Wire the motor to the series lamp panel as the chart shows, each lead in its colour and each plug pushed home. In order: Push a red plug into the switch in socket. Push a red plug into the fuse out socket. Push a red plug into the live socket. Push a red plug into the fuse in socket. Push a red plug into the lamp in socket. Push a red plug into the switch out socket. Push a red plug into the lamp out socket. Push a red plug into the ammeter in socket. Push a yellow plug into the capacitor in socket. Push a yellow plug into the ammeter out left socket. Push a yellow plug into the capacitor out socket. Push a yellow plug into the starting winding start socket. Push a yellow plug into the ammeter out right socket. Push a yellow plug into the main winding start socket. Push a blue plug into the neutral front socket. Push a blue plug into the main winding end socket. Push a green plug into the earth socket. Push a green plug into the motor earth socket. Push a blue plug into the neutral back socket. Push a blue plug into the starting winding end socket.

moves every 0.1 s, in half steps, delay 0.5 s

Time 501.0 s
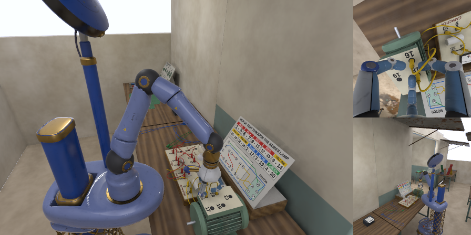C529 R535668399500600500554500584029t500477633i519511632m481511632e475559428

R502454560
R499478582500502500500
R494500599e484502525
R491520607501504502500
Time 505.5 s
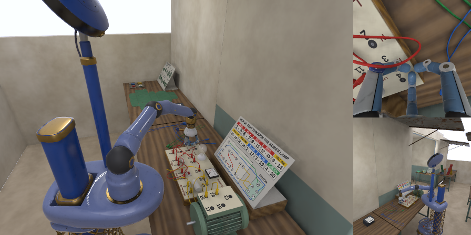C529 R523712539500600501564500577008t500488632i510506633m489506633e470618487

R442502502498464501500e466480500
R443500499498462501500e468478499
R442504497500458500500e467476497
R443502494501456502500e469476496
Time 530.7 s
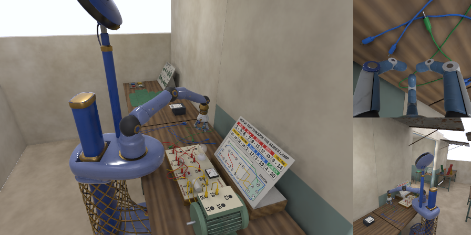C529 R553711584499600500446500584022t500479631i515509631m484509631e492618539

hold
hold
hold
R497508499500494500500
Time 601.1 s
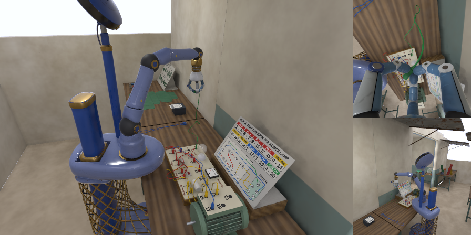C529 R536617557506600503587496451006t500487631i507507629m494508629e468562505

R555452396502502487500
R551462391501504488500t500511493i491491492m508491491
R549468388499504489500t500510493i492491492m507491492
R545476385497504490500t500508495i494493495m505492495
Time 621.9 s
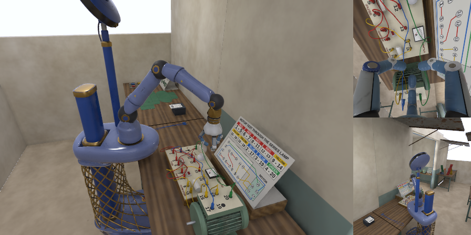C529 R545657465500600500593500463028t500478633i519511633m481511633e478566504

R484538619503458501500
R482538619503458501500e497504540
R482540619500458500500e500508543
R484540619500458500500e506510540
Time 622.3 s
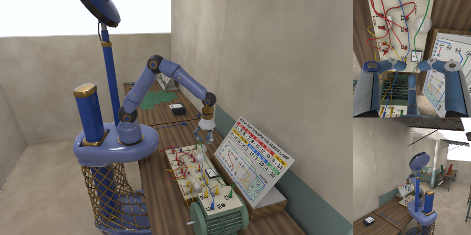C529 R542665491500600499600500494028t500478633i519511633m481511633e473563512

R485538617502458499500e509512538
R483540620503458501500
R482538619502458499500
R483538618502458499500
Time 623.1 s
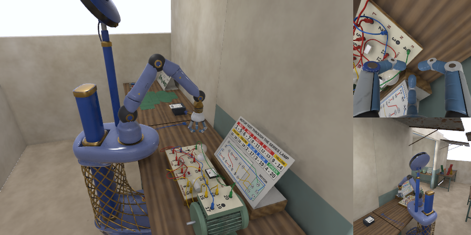C529 R534683542500600500584500554028t500478633i519511633m481511633e475567530

R483538618503458501500
R483540618502458499500
R483540618502458499500
R483538618502458499500
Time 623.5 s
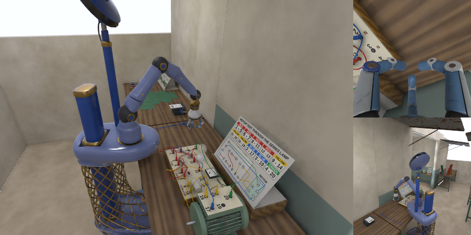C529 R531691568500600499563501578028t500478633i519511633m481511633e478575541

R484540619502458499500e500572564
R483540618502458499500
R485540612502460499500
R489538594502466499500
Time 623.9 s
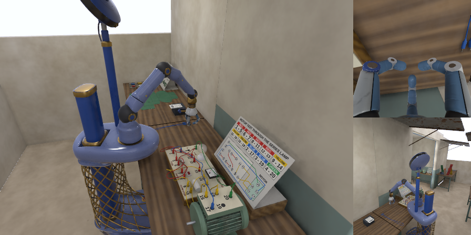C529 R527700593499600499536501593028t500478633i519511633m481511633e481586554

R492534574502474499500
R495524546504484498500
R499516523504492498500
R500508509
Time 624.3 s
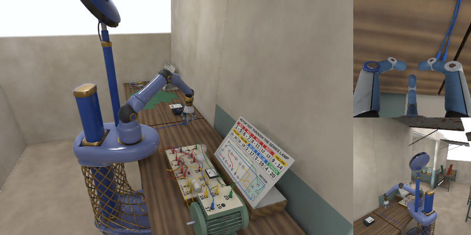C529 R523707615499600499509501600028t500478633i519511633m481511633e481599564

hold
hold
hold
hold
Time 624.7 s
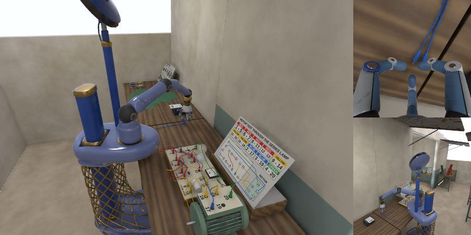C529 R521715632500600499488501599028t500478633i519511633m481511633e481616572

hold
R495510498500496500500
R489522497500494500500
R482534496500494500500
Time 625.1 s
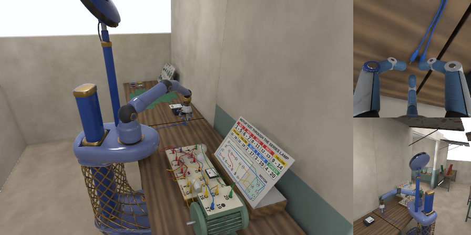C529 R521715633500600500488500599028t500478633i519511633m481511633e481616573

R479542495500492500500
R485540497
R491532500500498500500
R494520506
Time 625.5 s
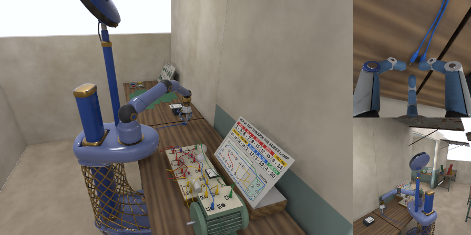C529 R520718633500600500486500599028t500478633i519511633m481511633e481617573

R496510509
R499502512
R498504510i501500500
hold
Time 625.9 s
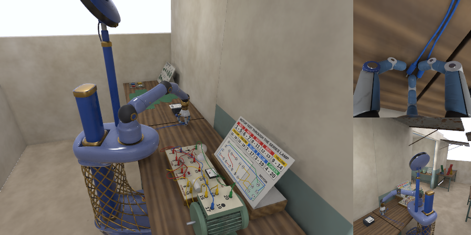C529 R517726632500600500482500598028t500478633i519511633m481511633e480620574

R499506498m500500501
R500508496i501501501
R500510496
Ri501501501
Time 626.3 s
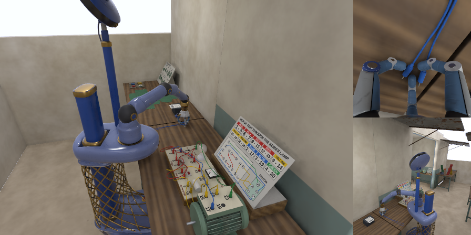C529 R516727634500600500482500598027t500478632i519510632m481511632e480623575

hold
Ri501502502
Rt500499501
R500508496t500502501i499500501m501499501
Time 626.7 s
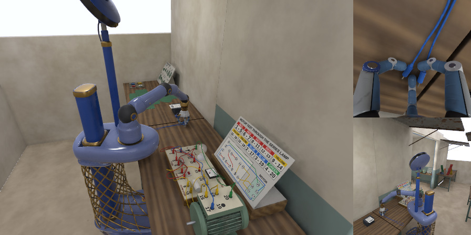C529 R516727634500600500482500598027t500478632i519510632m481511632e480623575

R500506496t500507501i494497501m506496501
Rt500503500i497498500m503498500
R499504498t500506496i491494494m509494494
Rt500513491i482489486m517490486
Rt500517488i478487481m521488481
R502500499t500516490i483489486m517489485
Rt500514492i485489488m513489488
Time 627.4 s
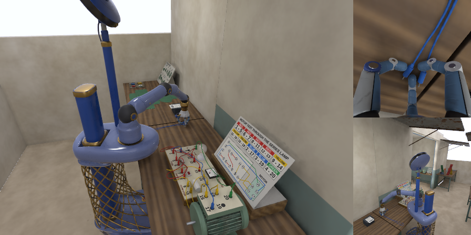C529 R516727634500600500482500598020t500483632i516510632m484509632e480622575

Rt500510496i490491493m508491493
R500498500t500511495i489491492m508490492
R500496500i488490491m509490491
R500490500t500512494m509490491
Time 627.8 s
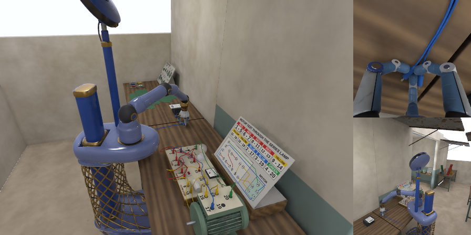C529 R516727634500600500482500598007t500486629i508507628m493508628e480622575

R500480500
R500456500i489491491m509490492
R500438500t500511494i490491491m508491492
R500440500t500510495i491492492m507491493
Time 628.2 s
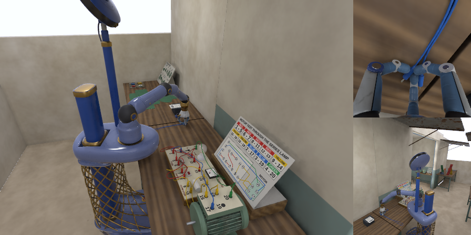C529 R516727634500600500482500598007t500487630i508507629m494508629e480622575

R499454498t500509495i492492493m506492493
R500474500m505492494
Rt500509495i493493494
Rm504493494
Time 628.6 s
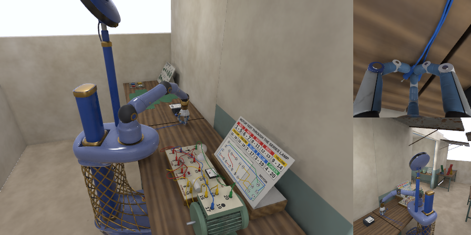C529 R516721634500600500482500598007t500487631i508508630m495508630e479616573

Rt500508496m504493495
R499498498500498500500i494493495
R498494488500496500500m504493495
R495488473500494500500
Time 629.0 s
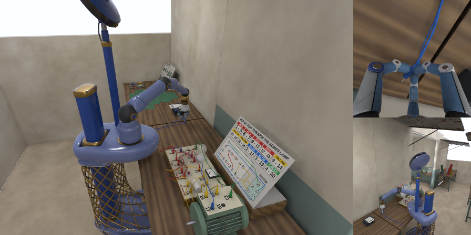C529 R516712634500600500482500598007t500487632i508508631m495508630e479612572

R491476448500488500500
R486466426500480500500i494494495
R481456406498476501500i494493494
R477452394498472501500t500509494i493493493m505492494
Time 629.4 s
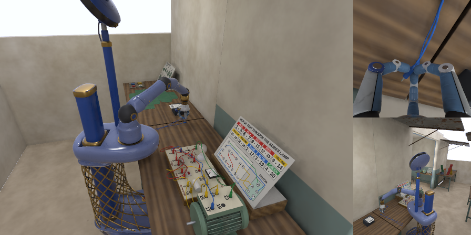C529 R516712634500600500481500598007t500486632i508508631m494508630e479612572

R476450388498472501500t500510493i491492492m506492493
R478450387498472501500t500511493m507491492
R477450390498470501500e478426425
R479450389496470502500i490491491e473432424
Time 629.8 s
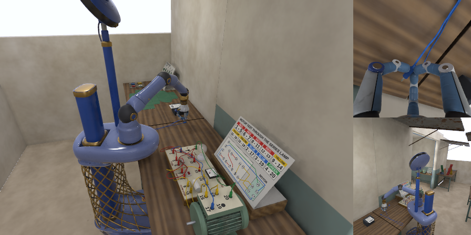C529 R514707621501600501470500595007t500486632i508508631m494508630e479594563

R476448388497472504500e468436419
R478450387499472503500
R480452386498470501500
R484456386496470502500
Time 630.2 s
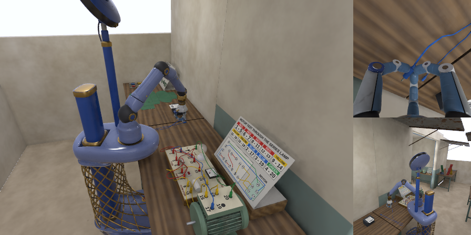C529 R509697597501600501451500587007t500487631i508508631m494508630e475575546

R495462385496470502500
R506470384499472503500
R515480383497472504500
R523490386494472506500
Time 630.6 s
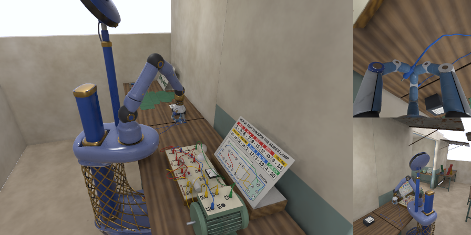C529 R505686574501600501434500575007t500487631i508508631m494508630e467562529

R528500399485472515500
R532508415475474525500
R536516436463476538500
R537526455455480547500e620570538
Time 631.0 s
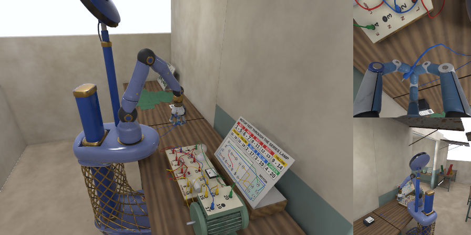C529 R504679549500600501419500559007t500487631i508508631m494508630e459556515

R536538465451482553500e631596555
R532550471451482553500
R528568476458486549500
R525584480464488542500
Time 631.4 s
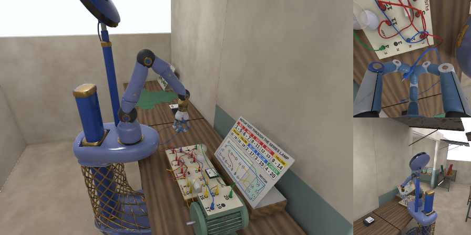C529 R509679528488599488410494542007t500487631i508508631m494508630e469561513

R518586483472492533500
R510576490480494522500
R505554493490496512500
R503532496496498505500
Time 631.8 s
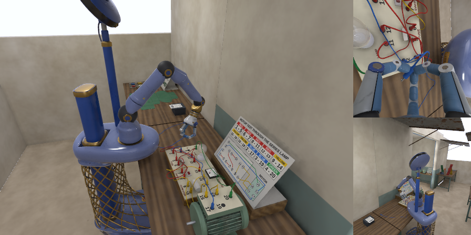C529 R516687520457578455411472536007t500487631i508508631m494508630e495584523

Rt500510495i492492493m506492494
R501504502t500508496i494493495m504493495
hold
R500502500
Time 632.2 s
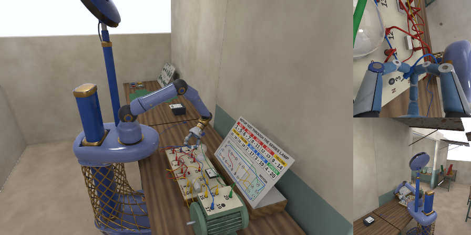C529 R519703517444558440417459537007t500487631i508508631m494508630e507607529

hold
hold
hold
hold
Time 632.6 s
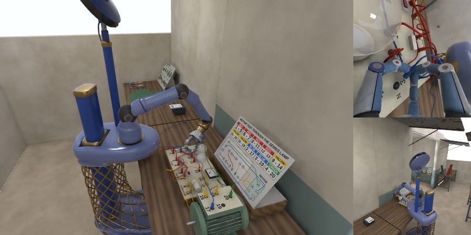C529 R519706516444557440417458538007t500486632i508508631m494508630e507609530

R506508511
R510516519
R504516516
R497510506
R491508500
R490510498
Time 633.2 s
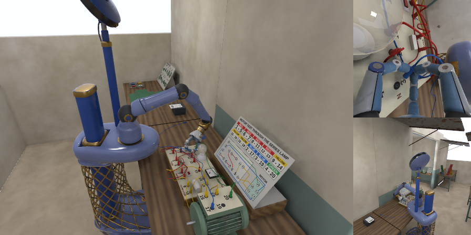C529 R519706516444557439417459538007t500486632i508508631m494508630e507609530

R494508501
R498506501t500509495i492492493m505492494
Rt500510494i491492492m507492493
Rt500511494i491491492m507491493
